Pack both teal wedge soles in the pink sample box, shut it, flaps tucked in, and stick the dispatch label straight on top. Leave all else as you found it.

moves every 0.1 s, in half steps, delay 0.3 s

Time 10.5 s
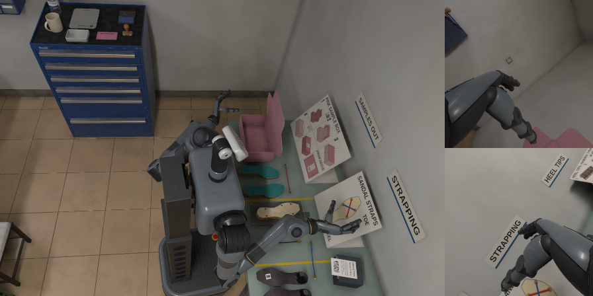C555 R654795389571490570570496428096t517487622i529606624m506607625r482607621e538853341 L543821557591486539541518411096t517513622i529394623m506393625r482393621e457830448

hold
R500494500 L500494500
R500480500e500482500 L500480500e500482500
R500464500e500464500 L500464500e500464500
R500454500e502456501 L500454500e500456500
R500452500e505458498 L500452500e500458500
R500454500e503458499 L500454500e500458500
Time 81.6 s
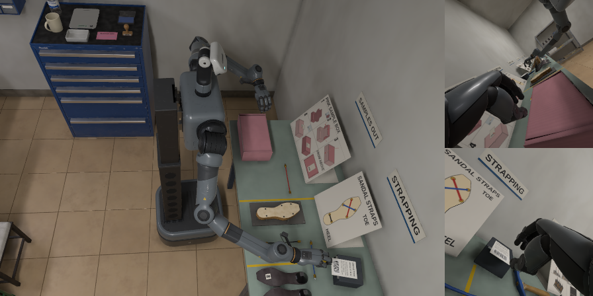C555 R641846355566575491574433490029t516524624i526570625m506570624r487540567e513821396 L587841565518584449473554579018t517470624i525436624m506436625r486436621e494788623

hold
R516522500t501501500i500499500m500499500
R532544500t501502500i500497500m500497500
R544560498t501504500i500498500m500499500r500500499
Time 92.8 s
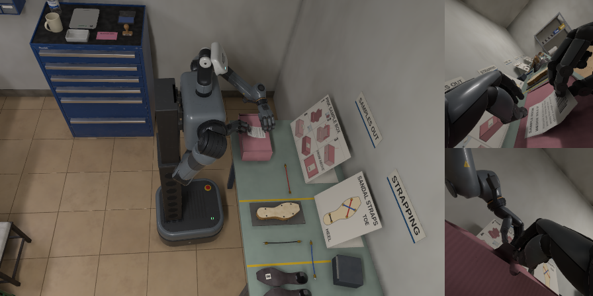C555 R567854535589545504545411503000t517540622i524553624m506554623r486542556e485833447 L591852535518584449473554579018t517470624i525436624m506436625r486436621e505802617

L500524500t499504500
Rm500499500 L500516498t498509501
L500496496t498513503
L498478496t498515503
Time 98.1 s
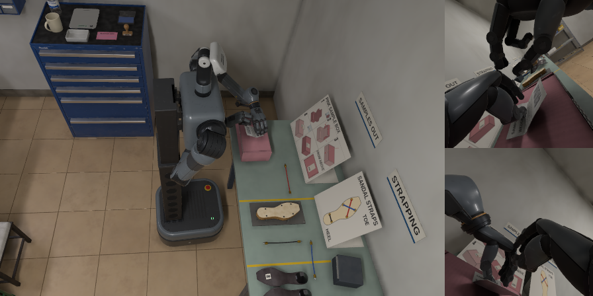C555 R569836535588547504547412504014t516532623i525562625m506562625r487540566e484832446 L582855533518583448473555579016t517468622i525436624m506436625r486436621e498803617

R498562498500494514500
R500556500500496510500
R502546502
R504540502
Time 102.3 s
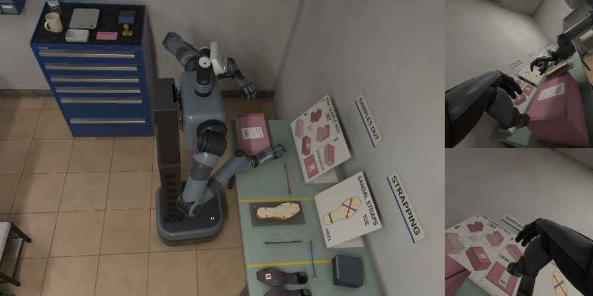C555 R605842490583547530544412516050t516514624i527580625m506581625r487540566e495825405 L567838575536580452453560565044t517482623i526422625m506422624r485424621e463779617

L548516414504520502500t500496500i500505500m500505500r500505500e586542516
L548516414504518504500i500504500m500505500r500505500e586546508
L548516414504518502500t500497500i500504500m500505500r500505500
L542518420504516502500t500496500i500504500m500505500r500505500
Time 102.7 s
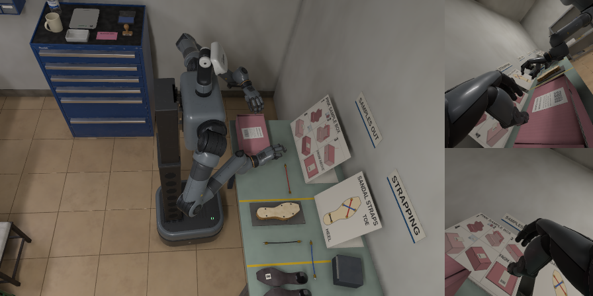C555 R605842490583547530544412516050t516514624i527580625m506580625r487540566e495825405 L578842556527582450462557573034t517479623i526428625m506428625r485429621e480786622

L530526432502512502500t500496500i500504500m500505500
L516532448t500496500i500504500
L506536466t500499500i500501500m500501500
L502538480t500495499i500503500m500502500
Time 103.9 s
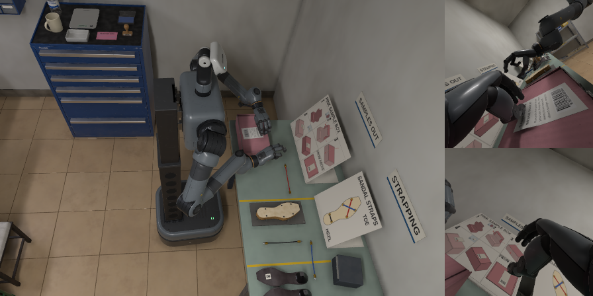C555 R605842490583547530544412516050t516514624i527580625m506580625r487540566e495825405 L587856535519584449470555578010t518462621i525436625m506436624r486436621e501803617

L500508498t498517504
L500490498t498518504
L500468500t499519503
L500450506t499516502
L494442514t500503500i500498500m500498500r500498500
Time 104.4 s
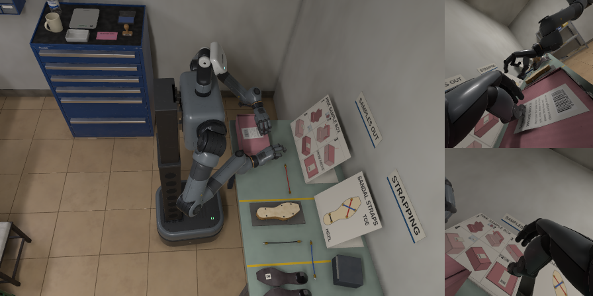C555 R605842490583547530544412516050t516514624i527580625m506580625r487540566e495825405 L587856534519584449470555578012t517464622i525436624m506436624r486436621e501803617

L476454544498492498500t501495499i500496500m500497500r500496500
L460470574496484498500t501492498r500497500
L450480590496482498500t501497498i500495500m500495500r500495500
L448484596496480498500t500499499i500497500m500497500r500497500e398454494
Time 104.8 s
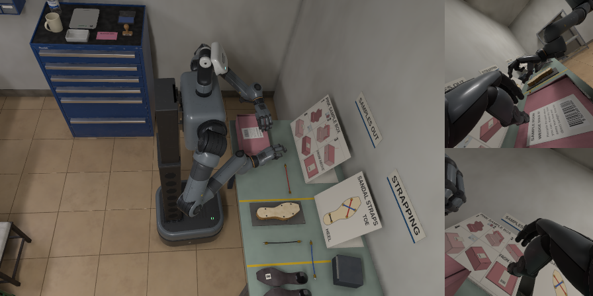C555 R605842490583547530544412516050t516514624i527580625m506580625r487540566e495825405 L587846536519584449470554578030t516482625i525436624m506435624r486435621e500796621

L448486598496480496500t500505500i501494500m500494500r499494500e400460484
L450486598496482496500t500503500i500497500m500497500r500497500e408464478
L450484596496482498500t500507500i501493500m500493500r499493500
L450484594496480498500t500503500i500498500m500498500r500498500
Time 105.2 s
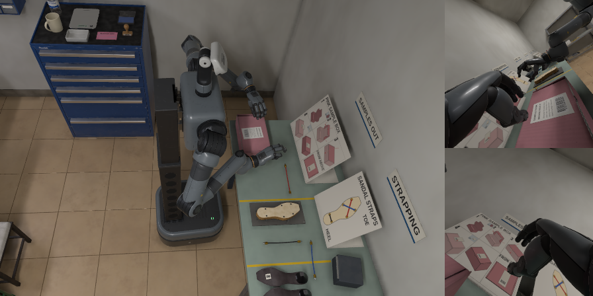C555 R605842490583547530544412516050t516514624i527580625m506581625r487540566e495825405 L577840554527582450461557572029t517476623i526430624m506430624r485430621e480786622

L452488588496482498500t500507500i501494500m500494500r499494500
L460490574496486498500
L476494546498490500500m500496500
L492498516500496500500
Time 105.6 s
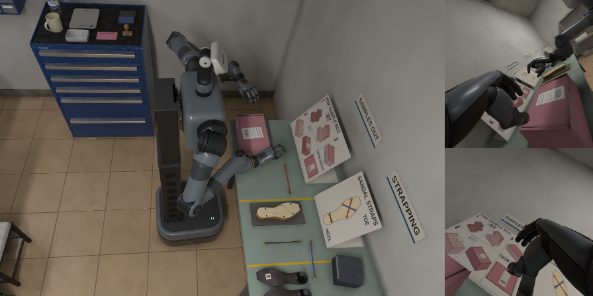C555 R605842490583547530544412516050t516514624i527580625m506581625r487540566e495825405 L566836577537580452451561563041t517482623i526424624m506425624r485424621e458777615

hold
hold
hold
hold
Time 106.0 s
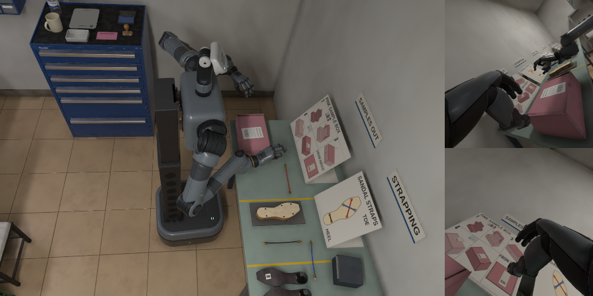C555 R605842490583547530544412516050t516514624i527580625m506581625r487540566e495825405 L561835585540579453448562559050t517486623i527420624m506420625r484420621e454776612

hold
hold
hold
hold
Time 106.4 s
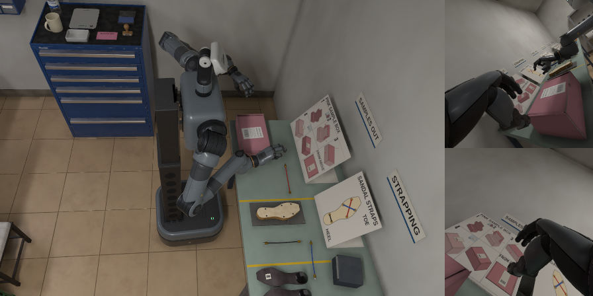C555 R605842490583547530544412516050t516514624i527580625m506581625r487540566e495825405 L561835585540579453449562560050t517486623i527420624m506420625r484420621e454776612

hold
hold
hold
hold
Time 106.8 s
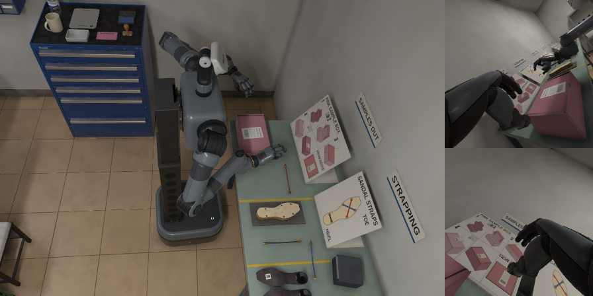C555 R605842490583547530544412516050t516514624i527580625m506581625r487540566e495825405 L561835585540579453449562560050t517486623i527420624m506420625r484420621e454776612

hold
hold
hold
hold
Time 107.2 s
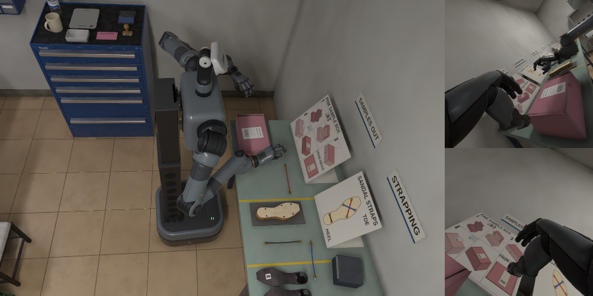C555 R605842490583547530544412516050t516514624i527580625m506581625r487540566e495825405 L561835585540579453449562560050t517486623i527420624m506420625r484420621e454776612

done
